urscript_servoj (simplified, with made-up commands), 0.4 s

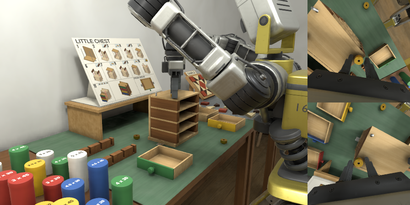R joints 110 28 -89 95 -72 98 -150, 429 -88 199, 0 0 -100, -62 78 0, 35. L joints 136 24 -114 111 129 -76 112, 349 64 198, 0 0 -100, -63 78 0, 35. Torso joints 334. Base. Camera -141 825 383, 59 -77 -23, -79 -61 0
right: servoj([1.9156, 0.4904, -1.5592, 1.6532, -1.2489, 1.7136, -2.6258])
right: rq_move(174)
left: servoj([2.3801, 0.4236, -1.9867, 1.9330, 2.2558, -1.3294, 1.9467])
left: rq_move(174)
set_torso([0.334])
set_base([0.000, 0.000, 0.0000])

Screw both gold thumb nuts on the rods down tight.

right: servoj([1.9160, 0.4918, -1.5591, 1.6543, -1.2486, 1.7136, -2.6289])
right: rq_move(255)
left: servoj([2.3809, 0.4241, -1.9858, 1.9338, 2.2548, -1.3301, 1.9475])
left: rq_move(255)
